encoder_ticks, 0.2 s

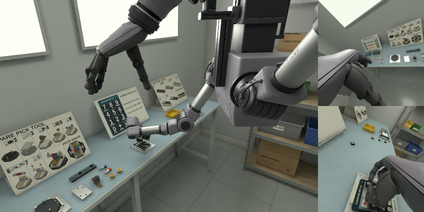R joints 25 0 59 -32 -101 140, 488 -387 28, 18 -13 -97, -73 -69 -4, 4, tips 15 32 109, 22 57 110, 5 44 66, -12 41 59, -28 39 54. L joints 12 142 108 -45 52 -166, 411 317 631, 0 0 -100, -100 0 0, 96, tips 15 12 123, 26 -105 124, 5 -106 125, -16 -106 122, -40 -102 103. Torso joints 609. Base. Camera 306 742 759, 5 -92 -39, -100 -4 -3
2330,2051,2714,1685,894,3637,4,15,32,109,22,57,110,5,44,66,-12,41,59,-28,39,54,2189,3664,3280,1530,2635,163,96,15,12,123,26,-105,124,5,-106,125,-16,-106,122,-40,-102,103,609,0,0,2048

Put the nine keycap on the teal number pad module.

2329,2050,2708,1686,900,3635,0,16,35,107,22,54,108,5,44,67,-12,41,59,-28,39,54,2188,3664,3280,1531,2635,162,96,15,12,123,26,-105,124,5,-106,125,-16,-106,122,-40,-102,103,609,0,0,2048
